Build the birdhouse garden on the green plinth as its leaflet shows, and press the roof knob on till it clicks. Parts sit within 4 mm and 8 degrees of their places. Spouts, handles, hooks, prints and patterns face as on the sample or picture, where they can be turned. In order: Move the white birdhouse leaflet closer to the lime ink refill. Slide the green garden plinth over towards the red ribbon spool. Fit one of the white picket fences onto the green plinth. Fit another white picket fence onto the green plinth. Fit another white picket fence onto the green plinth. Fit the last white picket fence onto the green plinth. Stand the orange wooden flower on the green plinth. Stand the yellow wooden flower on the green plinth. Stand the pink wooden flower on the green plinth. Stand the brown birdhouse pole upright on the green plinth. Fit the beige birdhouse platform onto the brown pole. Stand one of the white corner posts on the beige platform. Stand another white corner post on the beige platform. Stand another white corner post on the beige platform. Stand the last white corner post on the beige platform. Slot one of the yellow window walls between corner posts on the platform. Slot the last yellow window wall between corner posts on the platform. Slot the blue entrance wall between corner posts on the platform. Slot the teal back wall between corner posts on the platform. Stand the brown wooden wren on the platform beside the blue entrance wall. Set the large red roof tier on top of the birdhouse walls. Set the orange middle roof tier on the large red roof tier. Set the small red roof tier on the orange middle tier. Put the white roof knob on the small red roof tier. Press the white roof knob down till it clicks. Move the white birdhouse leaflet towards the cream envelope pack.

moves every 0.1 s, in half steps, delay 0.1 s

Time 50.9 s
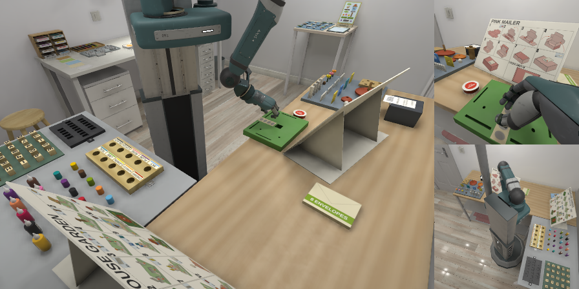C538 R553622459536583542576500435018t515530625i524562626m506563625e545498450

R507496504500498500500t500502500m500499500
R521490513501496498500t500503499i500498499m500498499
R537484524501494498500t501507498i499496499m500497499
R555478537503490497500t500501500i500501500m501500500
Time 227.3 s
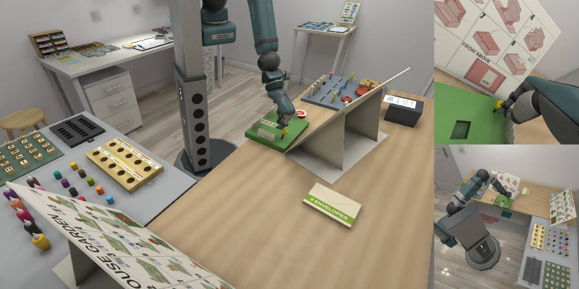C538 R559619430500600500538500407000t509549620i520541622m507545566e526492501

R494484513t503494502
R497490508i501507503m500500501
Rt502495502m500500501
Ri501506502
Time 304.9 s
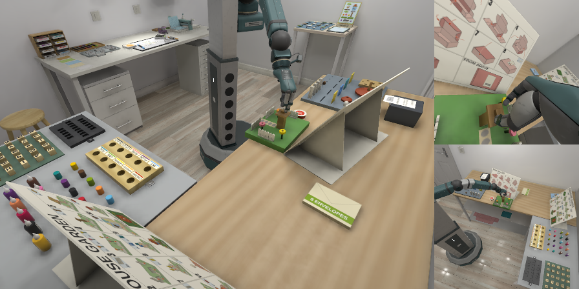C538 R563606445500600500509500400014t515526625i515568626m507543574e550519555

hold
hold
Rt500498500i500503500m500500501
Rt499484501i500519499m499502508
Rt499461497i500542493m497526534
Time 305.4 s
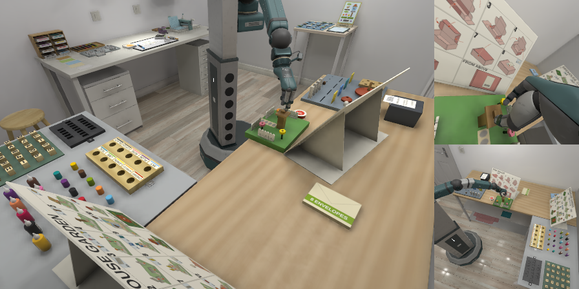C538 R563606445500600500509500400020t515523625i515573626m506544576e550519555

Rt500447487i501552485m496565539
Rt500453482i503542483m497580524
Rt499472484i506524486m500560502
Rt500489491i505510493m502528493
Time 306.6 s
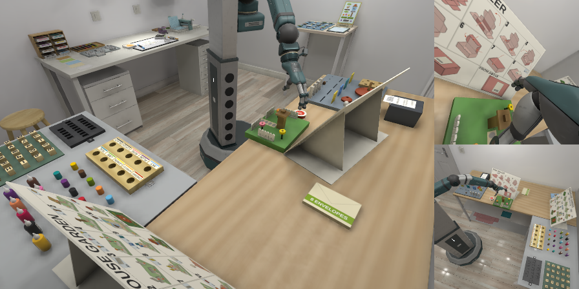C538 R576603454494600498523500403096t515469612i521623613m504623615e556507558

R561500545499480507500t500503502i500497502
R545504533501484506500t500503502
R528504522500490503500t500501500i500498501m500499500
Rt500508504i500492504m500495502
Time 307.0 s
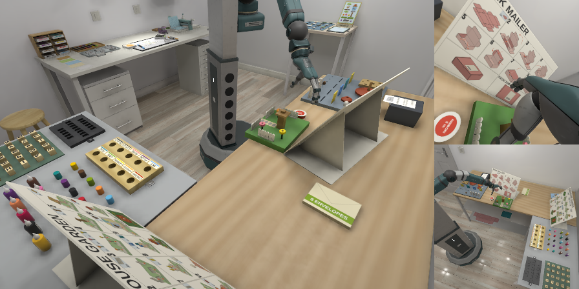C538 R585603461490599497535500406096t515473614i521620615m504621616e560502561

Rt500501501i500499501m500499501
Rt500499500i500502499m500501500
hold
hold
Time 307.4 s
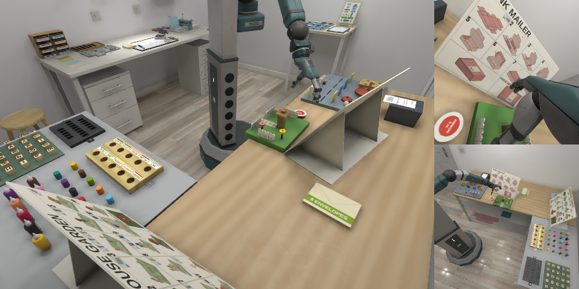C538 R586603462490599497535500406096t515474615i521619616m504620617e561502561

B503500503
B510500513
B520501529
R506500502 B531501545
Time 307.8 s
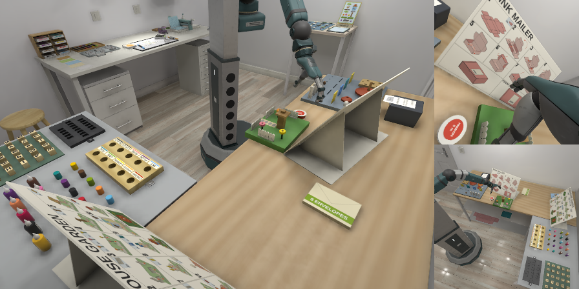C538 R595603465491600496538500408096t515473615i521620615m504620616e567502564

R507500504 B540502557
B547503566
B551504573
B553504574
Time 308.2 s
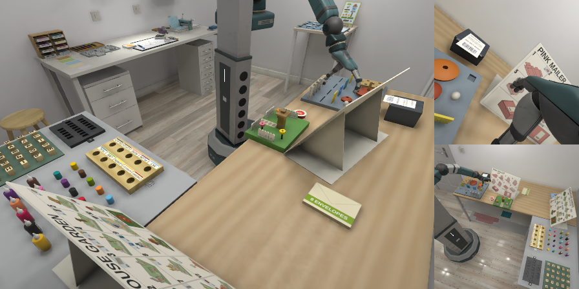C538 R644603489492600495555500417096t515473615i521620615m504620616e597502580

R501500502 B552504572
B550503568
B545503562
R497498499 B538502552
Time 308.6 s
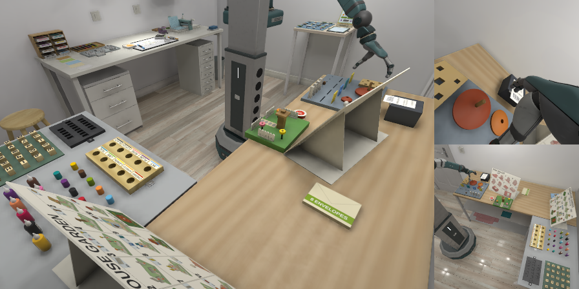C538 R690604525493599493571500429096t515473615i521620615m504620616e625502605

B529502540
R496498497500500500500 B519501524
R498500496 B508501510
R496500495
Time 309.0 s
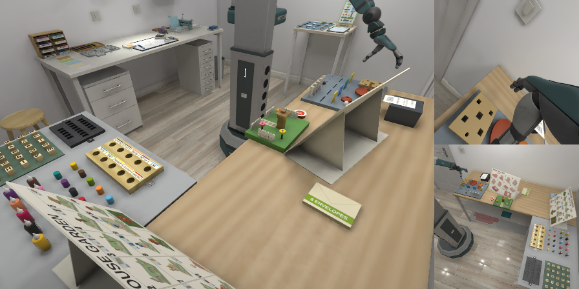C538 R706603542493599492577500436096t515473615i521620615m504620616e635502616

hold
hold
hold
hold
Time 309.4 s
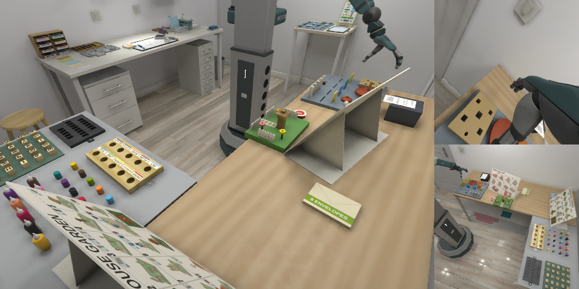C538 R705603542493599492576500436096t515473615i521620615m504620616e635502616

hold
R500518500 B500500500
R503538501
R503560501
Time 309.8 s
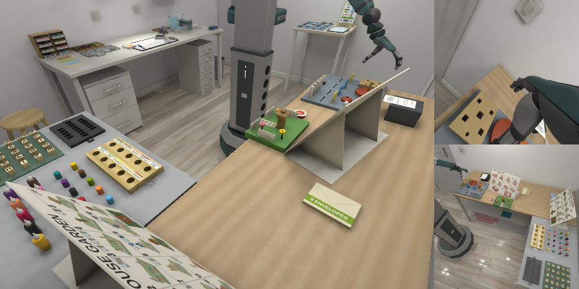C538 R706607542493599492576500436096t515473615i521620615m504621616e636504615

R503570501500498500500
R505572502
R505568502
R503552501
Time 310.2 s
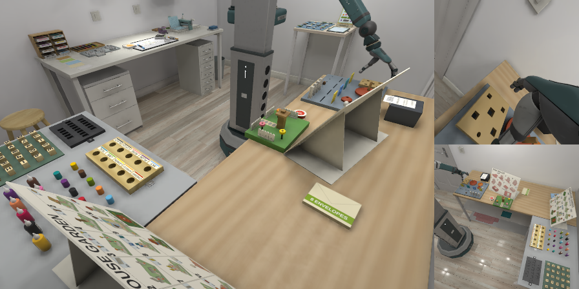C538 R706622542493599492577501436096t515473615i521620615m504621616e638516613

R500532500
R500516500
R501508502
R501504502
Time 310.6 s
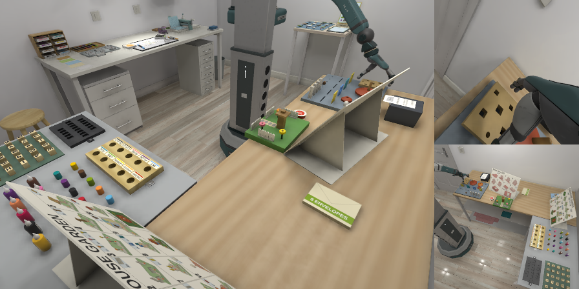C538 R707627542493599492577500436096t515473615i521620615m504621616e638520613

hold
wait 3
R501508502
R503516503500498500500
R503518503
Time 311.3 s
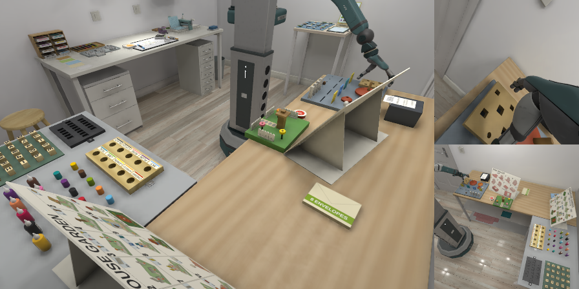C538 R707628542493599492577500436096t515473615i521620615m504621616e639522613

R503514501
hold
hold
R500500500
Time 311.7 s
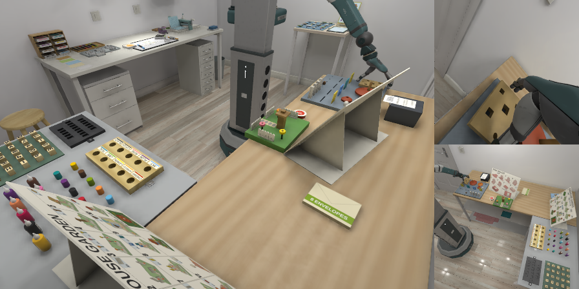C538 R707631543493599492577500437096t515473615i521620615m504621616e639523613

hold
R500500500
hold
Rt500503502i500496504m500495504
Rt500505503i500496503
Ri500494504m500495504
Ri500492504m500494503
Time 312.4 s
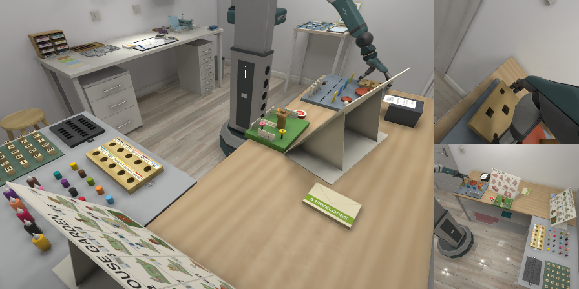C538 R707631543493599492577500437096t515476617i521617618m504616620e639523613

Rt500502501m500494503
Rt500502501i500495503m500494503
Rt500503502i500500501m500495503
Rt500498499i500501500m500496503
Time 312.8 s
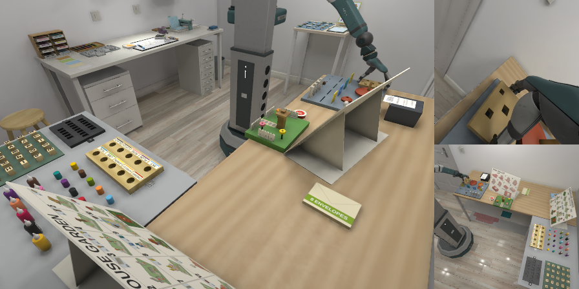C538 R707631543493599492577500437096t515479618i521611622m504610623e639523613

Ri500500499m500499500
Rt500512503i500487504m500496500
Rt500528507i500478506m500490501
Rt501539506i499471506m500485501
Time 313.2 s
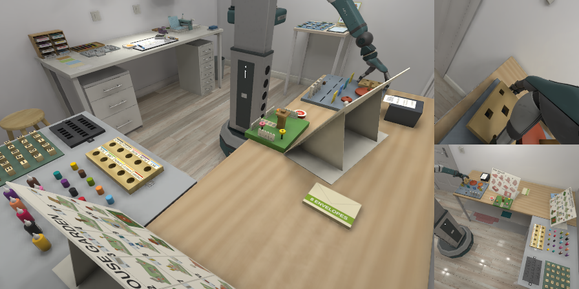C538 R707631543493599492577500437096t515481619i521609622m504608624e639523613

hold
Rt501537505i499470506m500483502
hold
Ri500469506
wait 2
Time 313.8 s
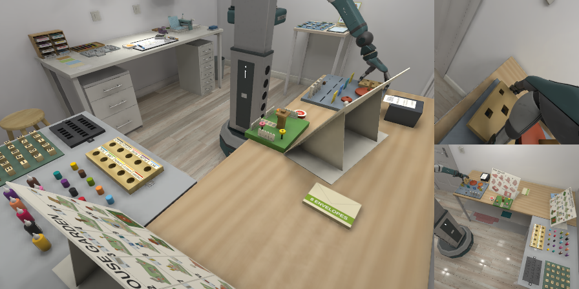C538 R707630543493599492577500437096t515483621i521609622m504608625e639523613

hold
hold
R500488500
R497470499
R493450499t499535503i499468506m500481501
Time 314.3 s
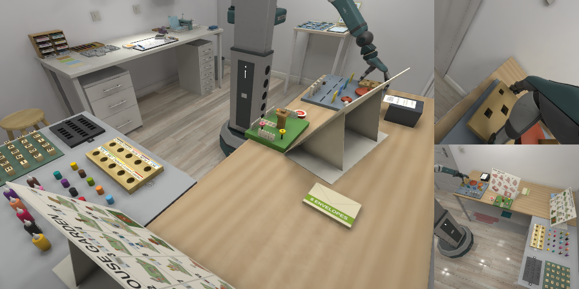C538 R707628543493599492577501437096t516483621i522610622m504609625e639520613

R484434498500502500500
R476424499
R471418499500502500500
R471424499t498533503i499467507
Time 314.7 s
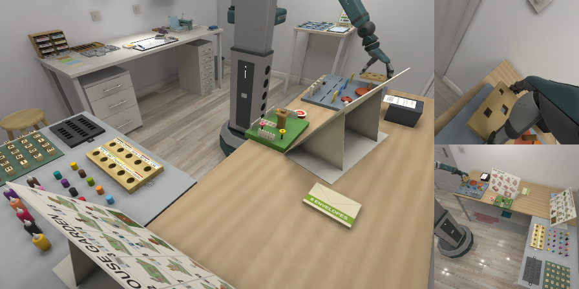C538 R704615543493599492577500436096t517484621i521610622m504609624e635506615

R474434500501502502500
R482454499
R489470500
R494484500
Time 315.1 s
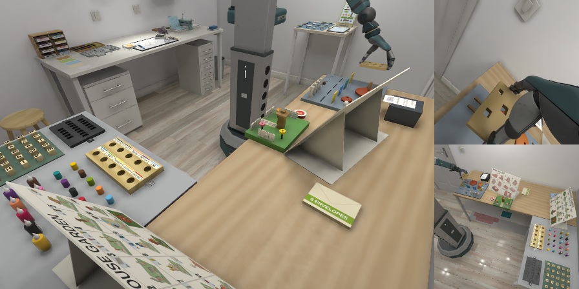C538 R699602542492599492576501435096t517484622i521611622m504609624e632496616

R496490500500500500500t497532503i499465507m501480502
hold
hold
hold
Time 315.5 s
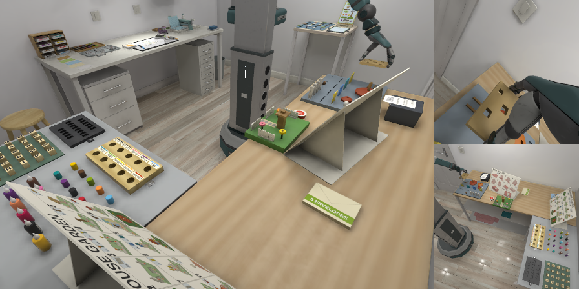C538 R698601542492599492576501435096t516484621i522611622m505609625e632495617

hold
hold
Rt497531503m500479502 B497500498
B490500492
B479500482
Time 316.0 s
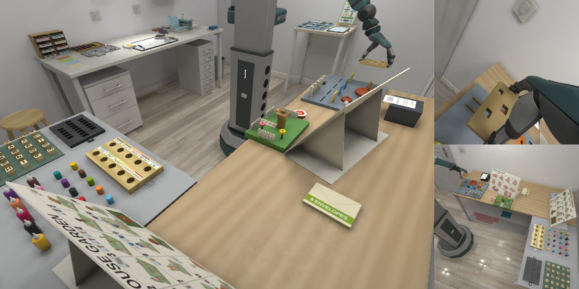C538 R698601542492599492576501435096t515484621i522611622m505609625e630495615

B468501473
R497500497 B458501465
B449502458
R497498499t498530503i498464507 B442502452
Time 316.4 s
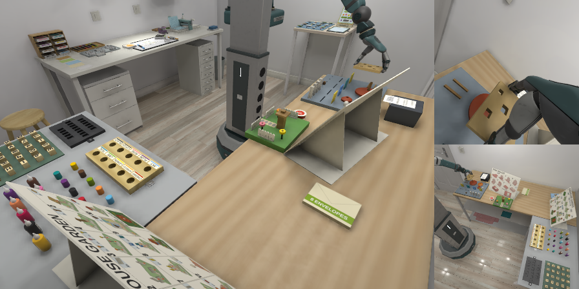C538 R676601520491599492570501428096t515484621i522611622m504609625e614495597

R496498497 B437503447
B434503445
B432504443
B432504444
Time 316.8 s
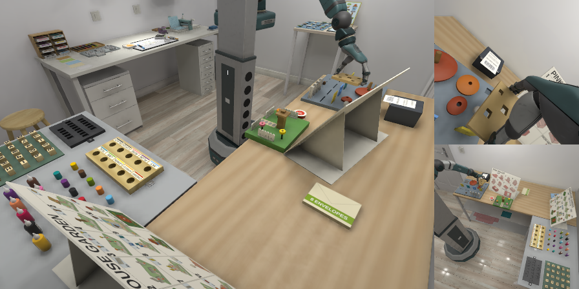C538 R633601486490599494557501418096t515484621i521611622m504609625e583495571

B435503446
Rt498529503 B439503450
B445503454
B452502460
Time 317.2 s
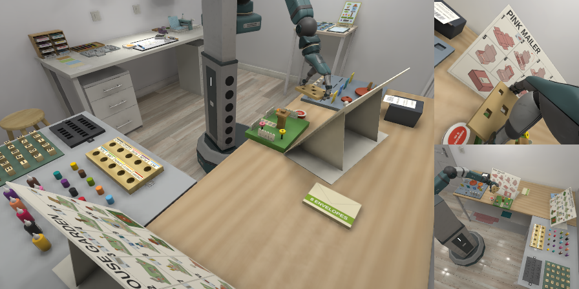C538 R585601459489599496543501410096t515484621i521611622m504609625e550495552

B461502469
R503498503 B472501477
B483501486
R506500502t498528503i498463506m501478502 B492501496
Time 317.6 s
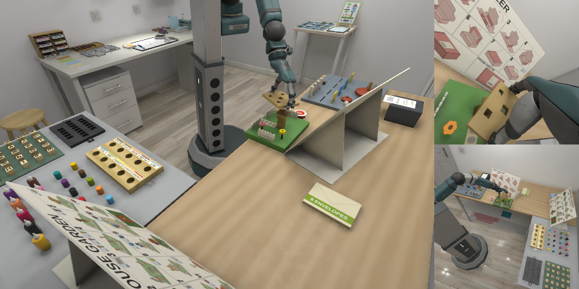C538 R556601447489599497536501407096t515484621i521611622m504609625e533495544

B493501503
B485500513
B473500524
R496498499 B461499535
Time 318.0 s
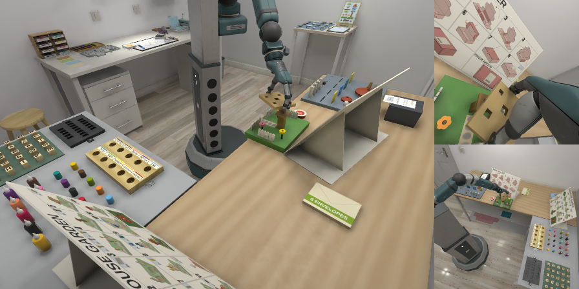C538 R556601447489599496537501407096t515483621i521609623m504608625e529495543

B452499544
R501500501t502534502i500475498m500483498 B444498551
Rt504540492i501474490m499477495 B439497557
R499500499t502505499i502488498m499495499 B505500495
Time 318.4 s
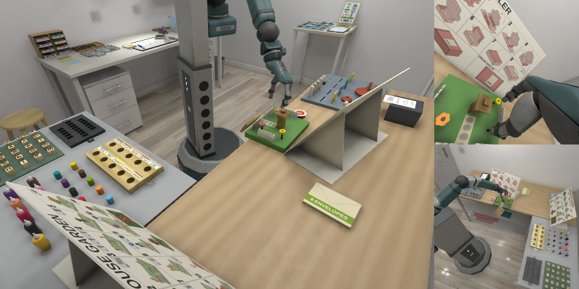C538 R557600446490599495548501412043t514519626i520570627m505583626e518495538

Rt500504499m499496500
R522502513t499494502m500498501
Rt499499501i500497500m500496500
R564504530t500502501i500494500m500496501
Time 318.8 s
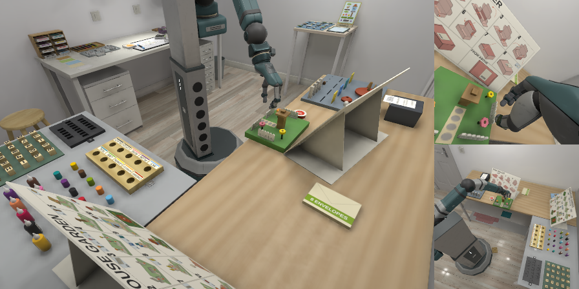C538 R549600443492600496546500411024t515529624i521561626m504574625e522495540

Rt500504501m500496501
Rt500505500i500495500m500496500
Rt500506500i500494500m500494500
Rt500506500m500494500
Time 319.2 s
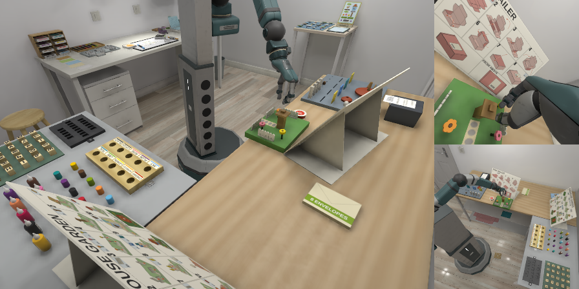C538 R557601447489599495546501411015t515532625i521554626m504569625e522496540

Rt500505500m500495500
R518502510t500506500m500494500 B500500500
Rt500506500m500494500
R484500493t500506500m500495500
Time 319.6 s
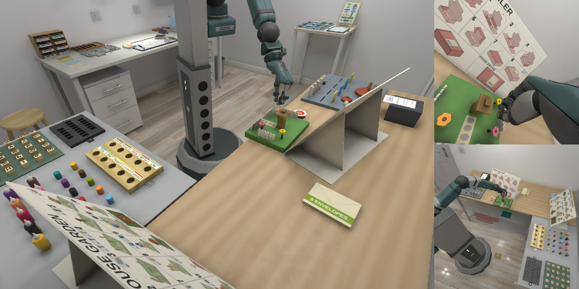C538 R556601446489599495546501411003t515538625i521551626m504562626e522495540

Rm500494500
Rt500503499m500494499
R501498501m500494500
R506492511499496501500m500495500
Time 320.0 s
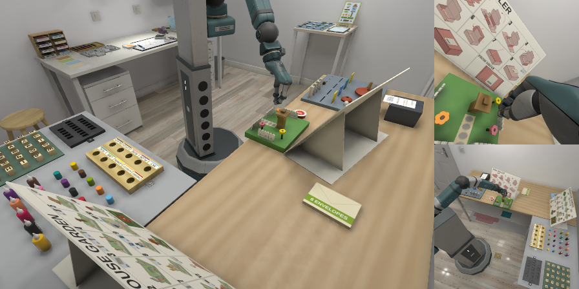C538 R555601446489599495546501411000t515541625i521552626m504555625e522495540

R520486528497490503500t501506498i499496498m500500499
R537478548494484506500m500501499
R547470561493478507500
R554466574491474508500
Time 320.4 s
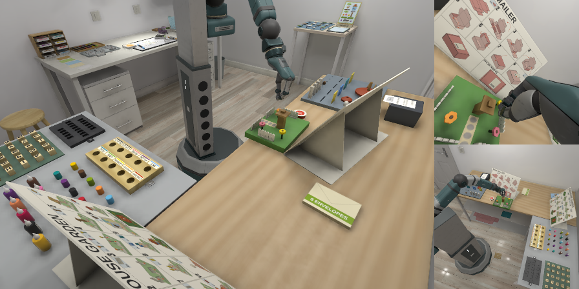C538 R560597453488599491553499415000t515542624i521552626m504553624e524488545

R559466582489470508500
R563470586489468508500
R565474591490466510500
R565480591490466510500i500496499
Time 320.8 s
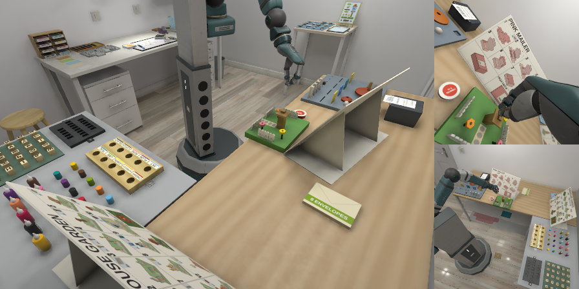C538 R572590469485597480571497430000t515543624i521552626m504554625e529477555

R563486589489466508500t501504499
R565492588487466507500
R565498585487466507500
R565504585487466507500
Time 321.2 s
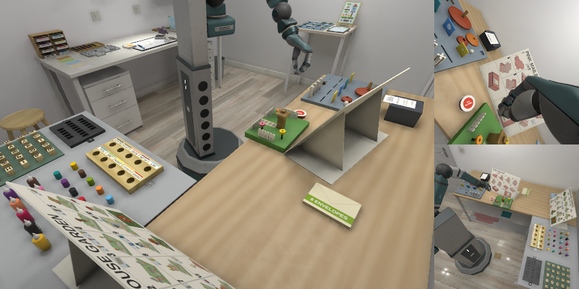C538 R585587487485593467587496450000t515543624i521552626m504554625e533471564

R565510585487466507500
R565516585487466507500
R563520584486466506500
R563526584486466506500
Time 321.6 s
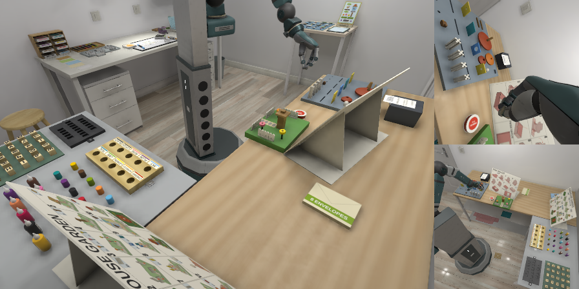C538 R599590504490589455596497474000t515543624i521552626m504554625e540471570

R562528582487468504500t500504498
R558528575487470504500i500497498
R549528567489474503500
R538524552490480501500t501503499i500497499
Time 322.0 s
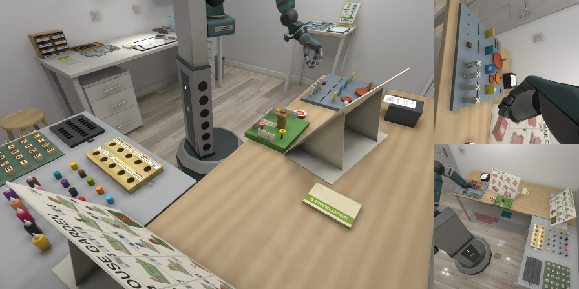C538 R611595520499583444600499497000t514543624i522552626m504554625e548474575

R527516538493486501500
R516508521497492500500
hold
hold
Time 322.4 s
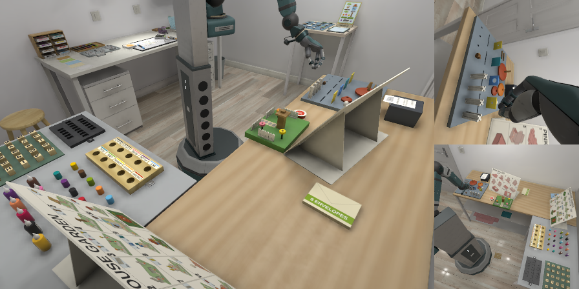C538 R616598526504581441600500506000t514543624i522552626m504554625e551476576

hold
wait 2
Rt500499500i500503501m500498499
Rt500484503i501517503m501491488
Rt499466503i500537502m502485470
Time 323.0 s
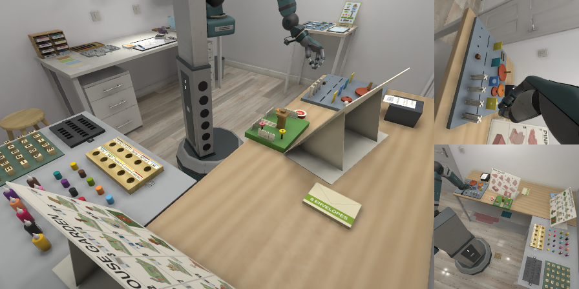C538 R616598526504581441600500506000t514540625i522557627m504551622e551476576

Rt501459502i496546498m502490459
Rt501461497i495532497m501500463
Rt501473495i495521495
Ri496508497
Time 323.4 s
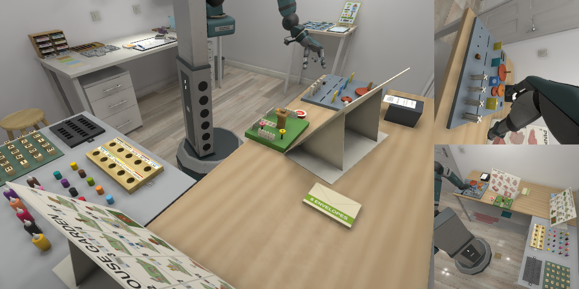C538 R616598526504581441600500506062t515495625i518601626m506543576e551476576

Rt500493498
hold
B504500499
B513500496
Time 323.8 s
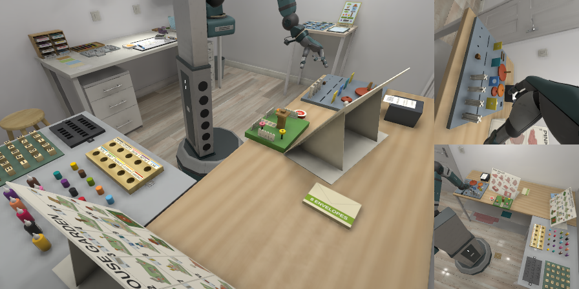C538 R616598526504581441600500506072t515487623i515605624m506544574e551476576

R501502501 B525500491
B536500487
B545499484
B553499481
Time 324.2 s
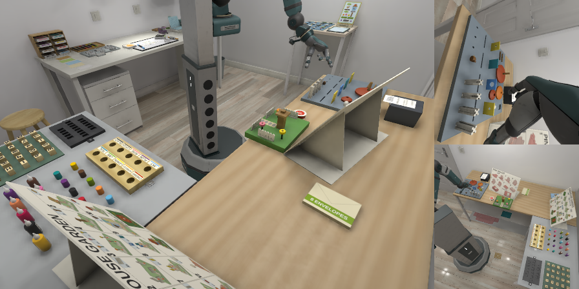C538 R626598528502581441600500502072t515487623i515605624m506544574e563476580

B560499479
B565499478
B567499476
R498500499 B568498476
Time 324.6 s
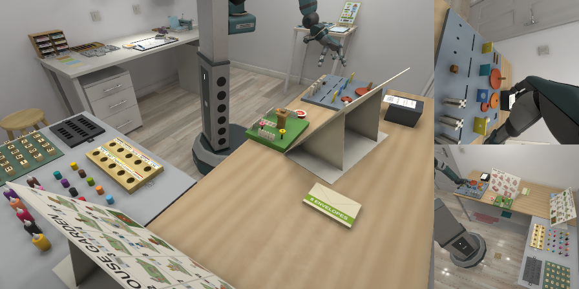C538 R645598531498581441600500496072t515487623i515605624m506544574e585476587

B566498476
B562499478
B556499482
B548499483
